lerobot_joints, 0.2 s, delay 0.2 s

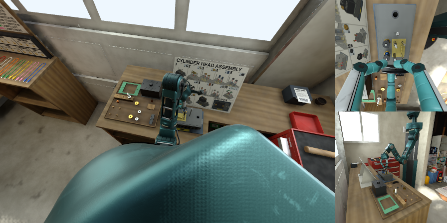R joints 48 22 121 -20 -107 -161, 327 -325 1033, 0 0 -100, -20 98 0, 23, tips 0 -19 151, 14 8 152, -21 12 153. Torso joints 744. Base. Head -39 61. Camera 80 -41 1620, 37 -30 -88, -63 -77 0
{"j1.pos": 47.8, "j2.pos": 22.2, "j3.pos": 121.0, "j4.pos": -19.7, "j5.pos": -106.6, "j6.pos": -161.5, "grip.pos": 16, "thumb_x.pos": 0.0, "thumb_y.pos": -19.0, "thumb_z.pos": 151.4, "index_x.pos": 13.7, "index_y.pos": 7.9, "index_z.pos": 151.7, "middle_x.pos": -21.3, "middle_y.pos": 12.3, "middle_z.pos": 153.2, "t1.pos": 743.6, "forward.pos": 0.0, "left.pos": 0.0, "turn_left.pos": 0.0, "pan.pos": -39.4, "tilt.pos": 61.3}

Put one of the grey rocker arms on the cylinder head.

{"j1.pos": 47.8, "j2.pos": 21.7, "j3.pos": 120.8, "j4.pos": -19.4, "j5.pos": -105.9, "j6.pos": -161.3, "grip.pos": 6, "thumb_x.pos": 0.0, "thumb_y.pos": -17.6, "thumb_z.pos": 150.7, "index_x.pos": 10.1, "index_y.pos": 5.5, "index_z.pos": 149.8, "middle_x.pos": -13.5, "middle_y.pos": 7.4, "middle_z.pos": 150.3, "t1.pos": 743.6, "forward.pos": 0.0, "left.pos": 0.0, "turn_left.pos": 0.0, "pan.pos": -39.3, "tilt.pos": 61.3}
